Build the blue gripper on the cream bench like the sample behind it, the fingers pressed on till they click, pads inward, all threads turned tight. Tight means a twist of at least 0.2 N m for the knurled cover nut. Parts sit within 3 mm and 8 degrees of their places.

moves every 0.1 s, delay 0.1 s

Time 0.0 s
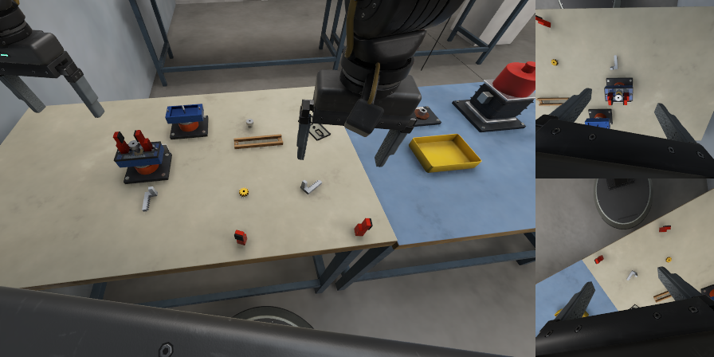C554 R532571314500600500401500512110e581471280 L410572344500600500401500512110e381491289

hold
R500498500 L500498500
R500494500e500494500 L500494500e500495500
R500489500e500488500 L500489500e500489500
R500483499e500482501 L500483499e499483500
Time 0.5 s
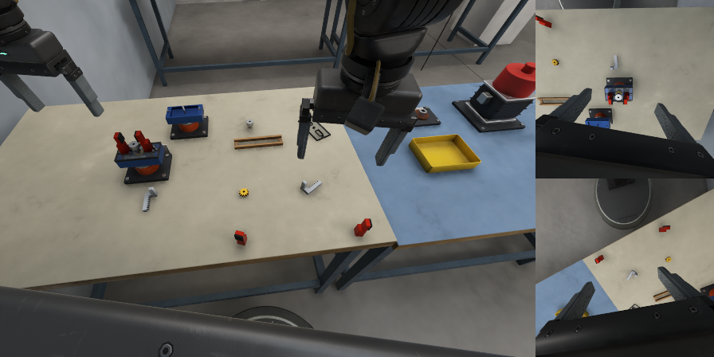C554 R532571314500600500401500512110e581471280 L410572344500600500401500512110e381491289

R500479499e500479500 L500479499e500479500
R500474500e501477498 L500474500e501476499
R501473500e501477497 L500472500e502475498
R501475500e501477498 L500475500e501476499
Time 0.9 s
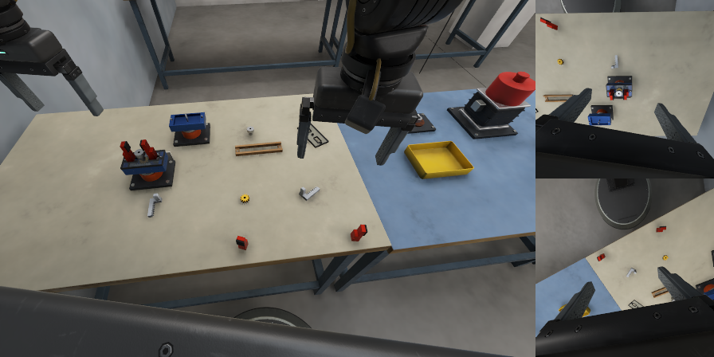C554 R532570314500600500401500512110e581472279 L410571344500600500401500512110e381491289

R500478500e500478500 L501478500e500478500
R500479500e500479500 L501479500e500479500
R500480500e500479500 L500479500e500479500
R500479500e500479500 L500479500e500479500
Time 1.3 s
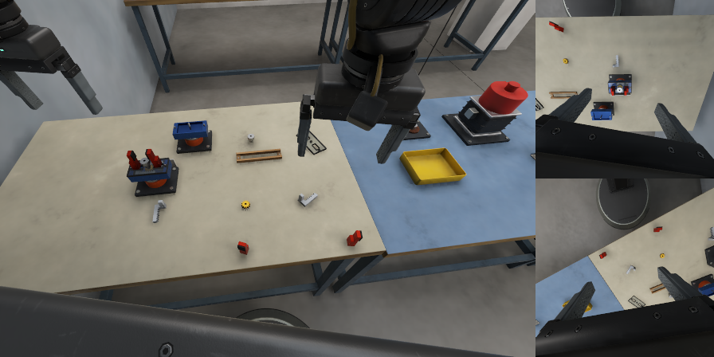C554 R532569314500600500401500512110e581471279 L410570343500600500401500512110e381491289

R500479500e500479501 L500479500e500479500
R500478499e500479500 L500478500e500479500
R500479500e500479501 L500479500e500479500
R500479500e500479500 L500479500e500479500
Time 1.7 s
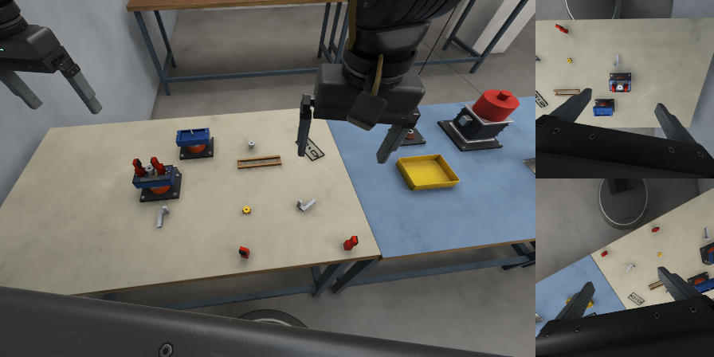C554 R532569313500600500401500512110e581471279 L410570344500600500401500512110e381491289

R500479500e500479500 L500479500e500479500
R500479500e500479500 L500479500e500479500
R500480500e500479501 L501479499e500479500
R501480500e500479501 L500480499e500479500
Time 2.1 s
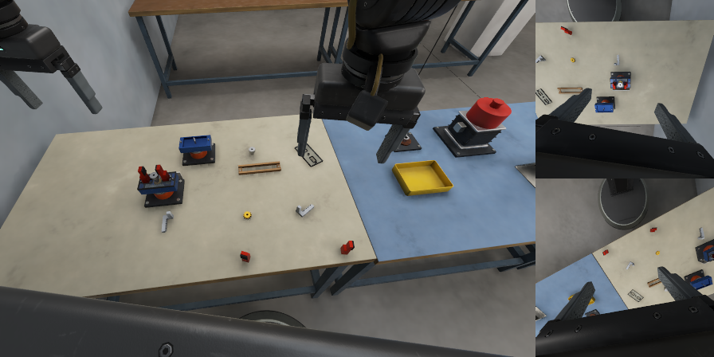C554 R532569314500600500401500512110e582471279 L410570344500600500401500512110e381491289

R501479500e500478500 L500479500e500479500
R500478500e500478500 L500479500e500479500
R500480499e500479501 L500480500e499479501
R500483499e499480503 L500483500e498481502
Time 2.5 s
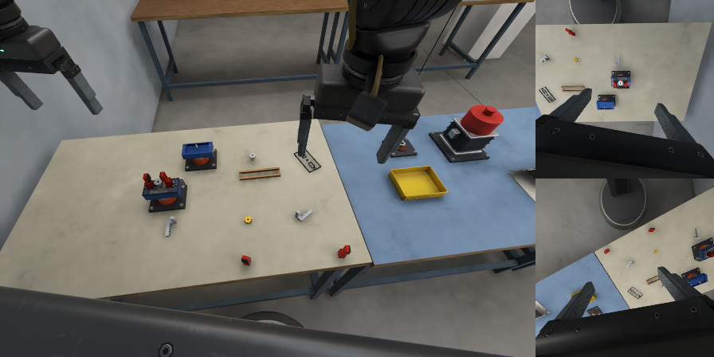C554 R532570314500600500401500512110e581471279 L410571343500600500401500512110e381491289

R500489500e499485503 L500488500e498486502
R500494500e499492502 Le499493501
R500498500 L500499500
R500499500
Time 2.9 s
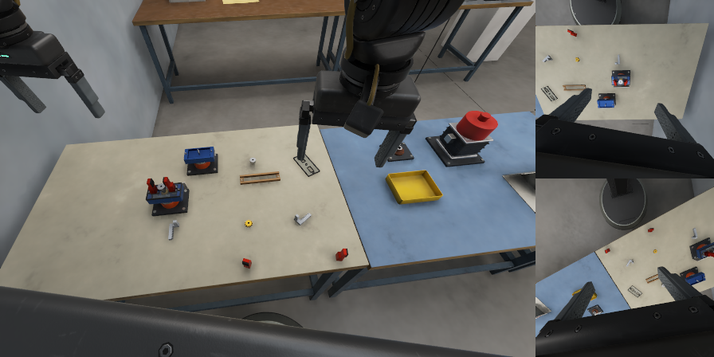C554 R532572314500600500401500512110e581471280 L410573344500600500401500512110e380491289

hold
hold
B500500498
B500500488
B500500473
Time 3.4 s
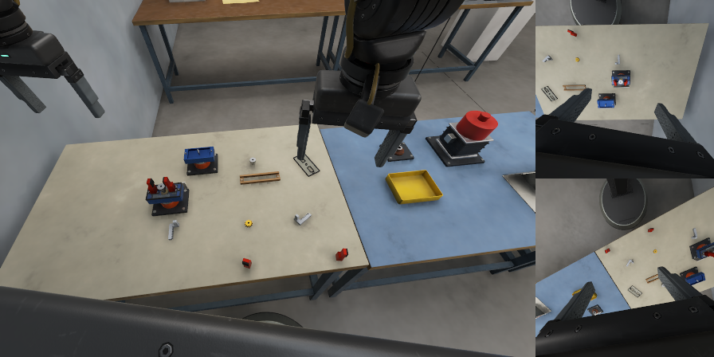C554 R532571314500600500401500512110e581471280 L410572344500600500401500512110e381491289

R502500500 L502499501 B500500458
L504499501 B500500445
B500500436
R503500500 L503499500 B500500431
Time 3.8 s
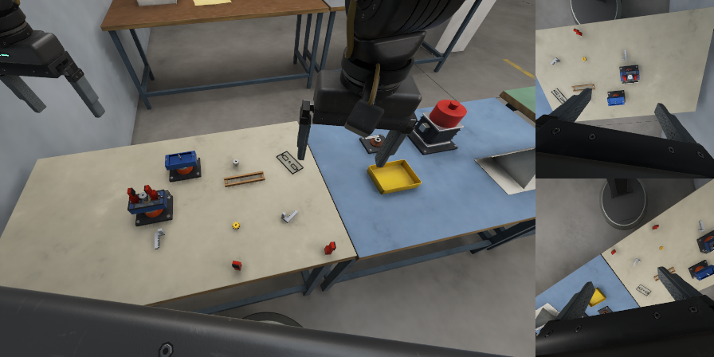C554 R532571313500600500401500512110e582471280 L411572344500600500401500512110e381491289

B500500430
B500500432
B500500437
B500500446
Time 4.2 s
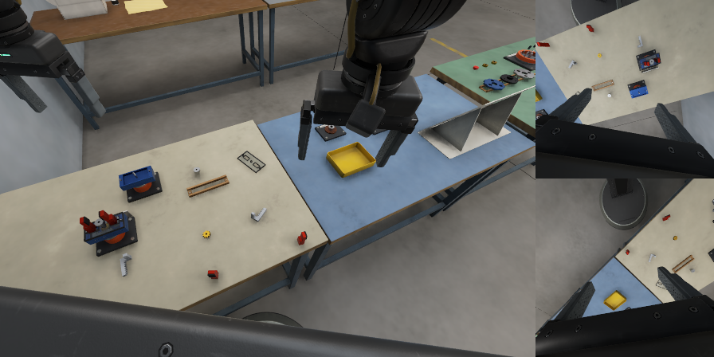C554 R532571314500600500401500512110e581471280 L411572344500600500401500512110e381491289

B500500460
L499500499 B500500474
R498499499 B500500489
R496499499 L496500498
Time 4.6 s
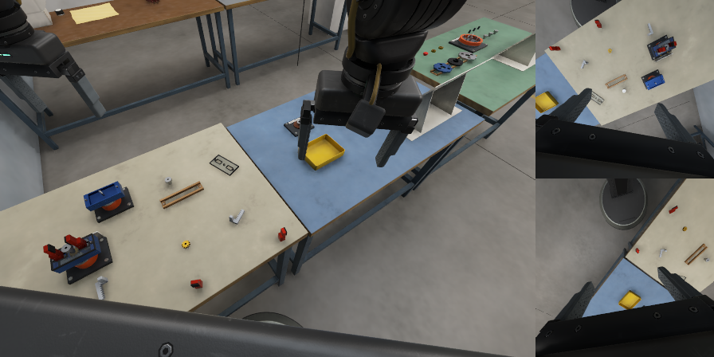C554 R532572313499600500401499512110e581471280 L411572344500600500401500512110e380490289

hold
R499500500
hold
hold
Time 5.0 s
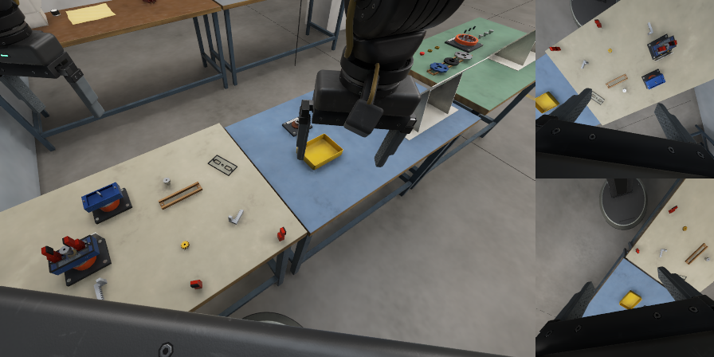C554 R532571314500600500401500512110e582471280 L410572343500600500401500512110e381491289

hold
hold
hold
hold
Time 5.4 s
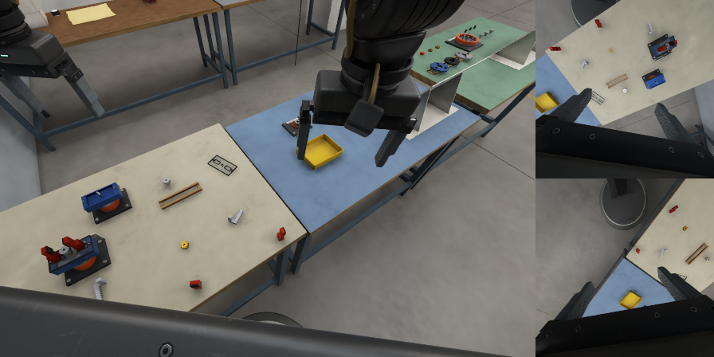C554 R532571314500600500401500512110e581471280 L410572343500600500401500512110e380491289

L499500500
L496500499
L490501498501499500500
L483502496502498500500e491502489
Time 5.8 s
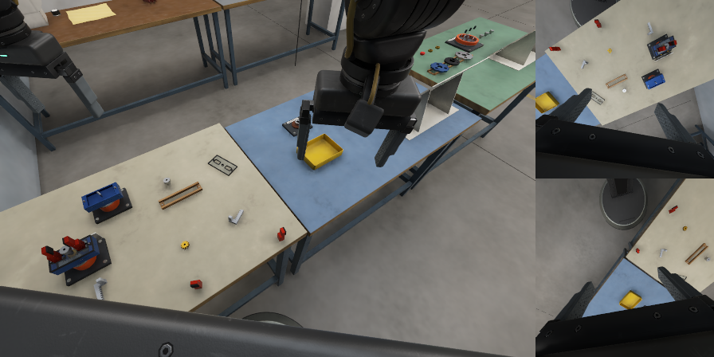C554 R532571314500600500401500512110e581471280 L410572343500600500401500512110e380491289

L477503495502498500500e488502485
L473505493502498500500e486504483
L470507491503498500500e482508480
L467510488503497500500e480510477
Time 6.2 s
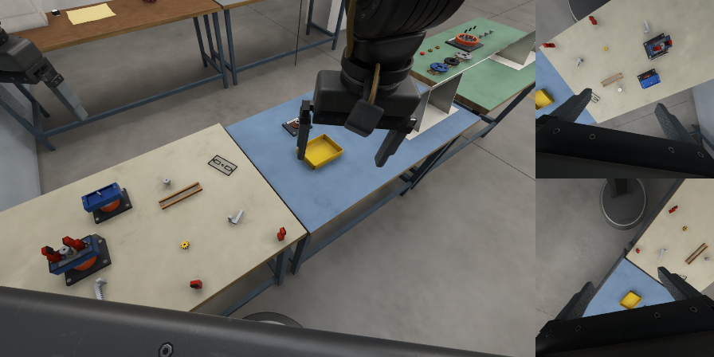C554 R532571314500600500401500512110e581471280 L399574341500600503400500509110e373493281

L464513486502498499500e478513475
L464518484502498499500e477516475
L465523481502498498500e476521474
L467528479502499498500e476524473
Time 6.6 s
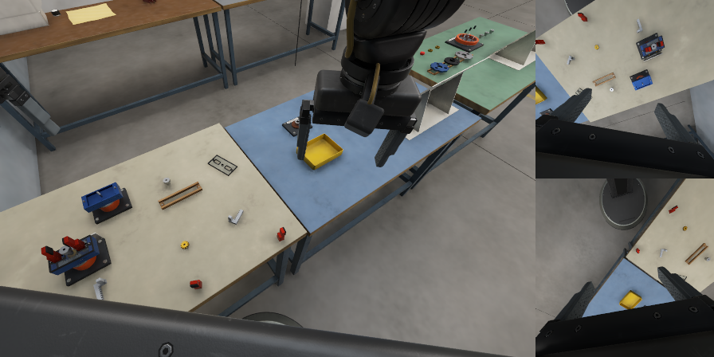C554 R532571314500600500401500512110e581471280 L387579336502600506400501506110e366498273

L471534477501500497500e476529474
L478539477501502497500e477533477
L485544478500504496500
L493548479500505495500
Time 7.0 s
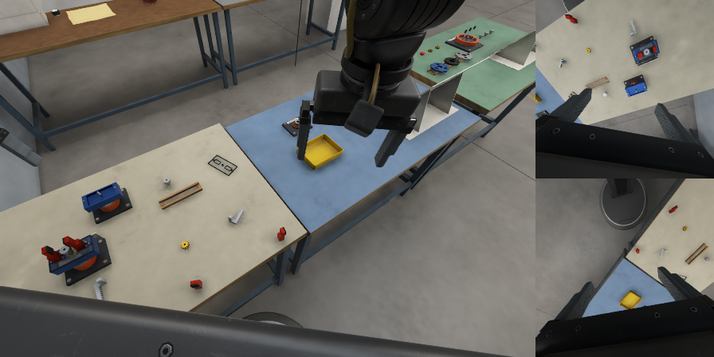C554 R532571314500600500401500512110e581471280 L374595326507599509400507507110e354514261

L501552480499507494500e482545488
L511553483499510494500e485547494
L520554486500512495500e488550499
L528553489500514495500e492549506
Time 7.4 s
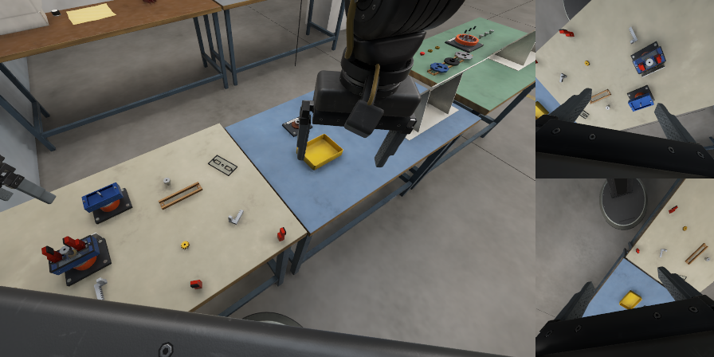C554 R532571314500600500401500512110e582471280 L376617318517598506403515519110e347533258

L535551492500517495500e495547513
L540547494500519495500e499544519
L545543496501521495500
L547538497502522497500e505540527
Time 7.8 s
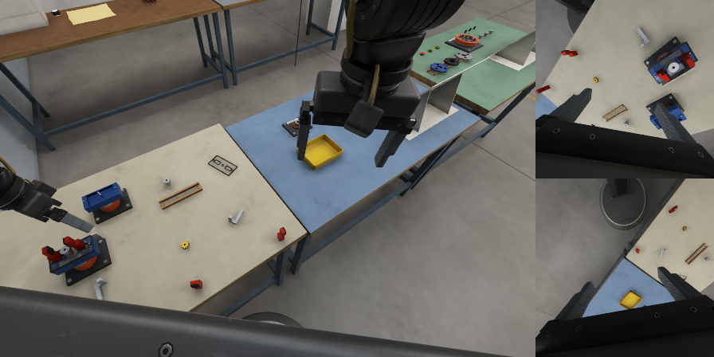C554 R532572314500600500401500512110e581471280 L388636315524597502410521539110e346548262

L547532498503524498500e509533532
L545527500503525499500e512526536
L541523500503525500500e514520537
L538519500504525501500e516514538
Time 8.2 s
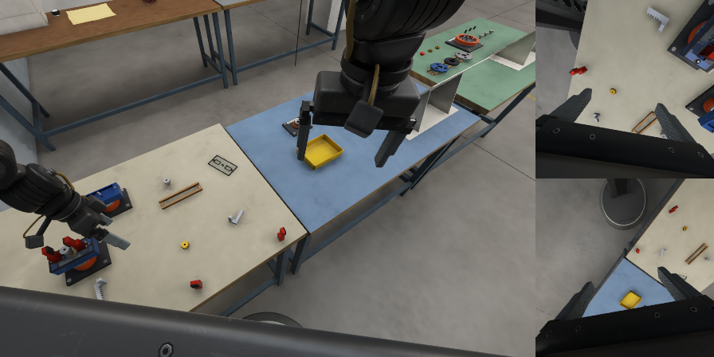C554 R532571314500600500401500512110e581471280 L409651315527596496432522570110e351564279

L532514500505525503500e517509537
L526511501505525504500e518503537
L521508501505524504500e519499535
L516506502505523505500e519496533
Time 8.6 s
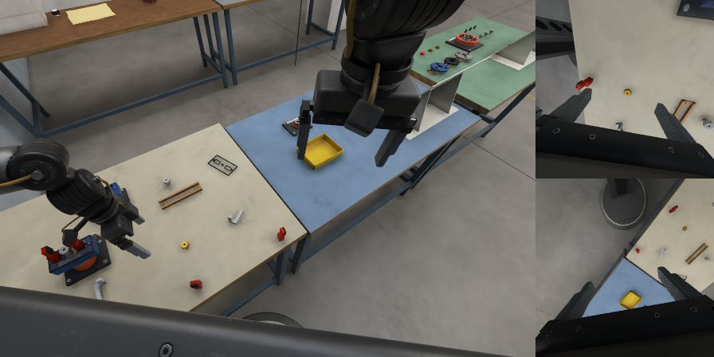C554 R532571314500600500401500512110e581471280 L420656315522597494457516589110e357566290

L510504503504521506500e518494530
L506502504504519506500e517491527
L503501505504517506500e516489524
L500500505504515506500e515488521
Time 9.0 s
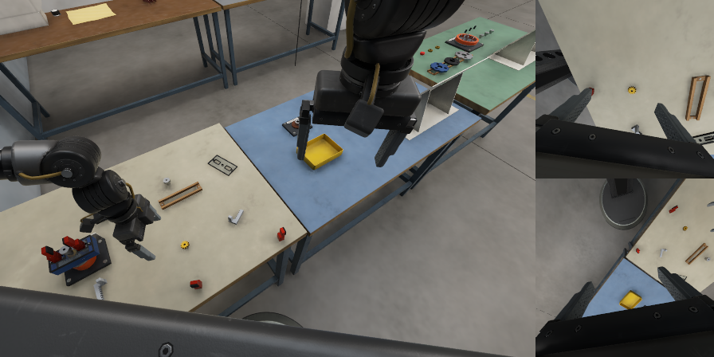C554 R532571314500600500401500512110e581471280 L425658316512599495489507599110e366563305

L498499505504513506500e514489518
L498498504503512505500e513490515
L497498504502509505500e511491513
L497499503502507504500e508492510
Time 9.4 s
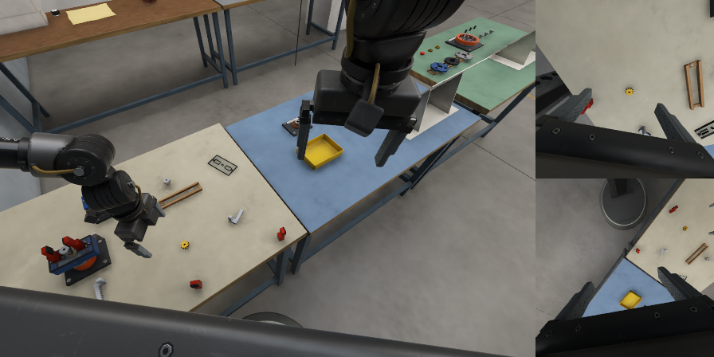C554 R532571314500600500401500512110e581471280 L425658318503600498507502600110e371558311

L498499503502505503500
hold
hold
hold
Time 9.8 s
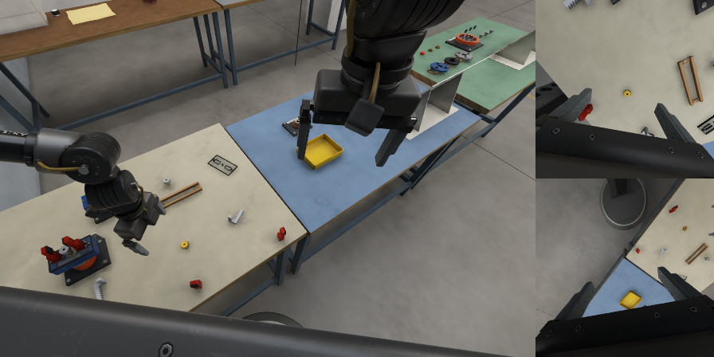C554 R532571314500600500401500512110e581471280 L424657320500600500513500599110e372557313

L505509501500500500460
L511520503500500500460
L517529506499500500460
L520534507499500500460
